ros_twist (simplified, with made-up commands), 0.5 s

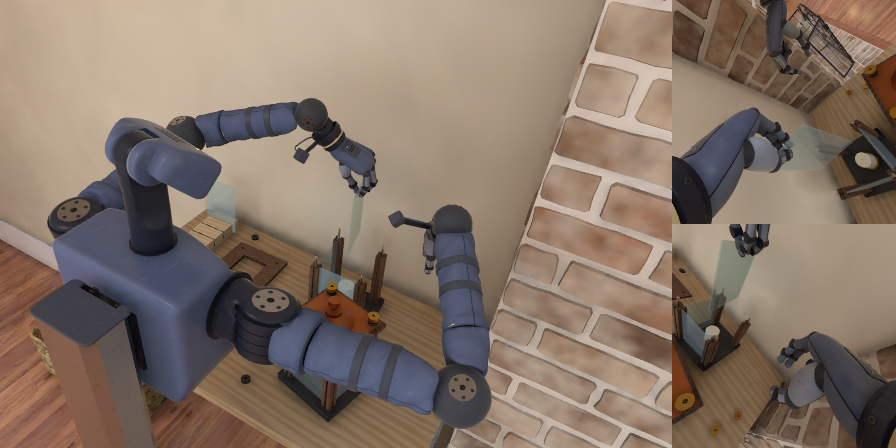R 477 -365 1204, 5 2 -100, 94 33 6, 38, tips 15 21 124, 24 73 126, 6 74 126, -10 40 66, -21 39 59. L 561 -138 1253, 29 -3 -96, -11 99 -6, 0, tips 15 -42 124, 22 -54 125, 5 -53 125, -10 -41 57, -21 -38 54. Base. Camera -450 -606 1994, 71 36 -61, 51 -86 7

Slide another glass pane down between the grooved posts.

right_twist: {linear: {x: 0.000, y: -0.001, z: 0.000}, angular: {x: 0.00, y: 0.00, z: 0.00}}
right_gripper: {position: 0.038}
right_thumb: {thumb_x: 0.000, thumb_y: 0.000, thumb_z: 0.000}
right_index: {index_x: 0.000, index_y: 0.000, index_z: 0.000}
right_middle: {middle_x: 0.000, middle_y: 0.000, middle_z: 0.000}
right_ring: {ring_x: 0.000, ring_y: 0.000, ring_z: 0.000}
right_little: {little_x: 0.000, little_y: 0.000, little_z: 0.000}
left_twist: {linear: {x: -0.011, y: -0.113, z: -0.068}, angular: {x: 0.00, y: 0.00, z: -0.29}}
left_gripper: {position: 0.000}
left_thumb: {thumb_x: 0.000, thumb_y: 0.000, thumb_z: 0.000}
left_index: {index_x: 0.000, index_y: 0.000, index_z: 0.000}
left_middle: {middle_x: 0.000, middle_y: 0.000, middle_z: 0.000}
left_ring: {ring_x: 0.000, ring_y: 0.000, ring_z: 0.000}
left_little: {little_x: 0.000, little_y: 0.000, little_z: 0.000}
cmd_vel: {linear: {x: 0.000, y: 0.000}, angular: {z: 0.000}}
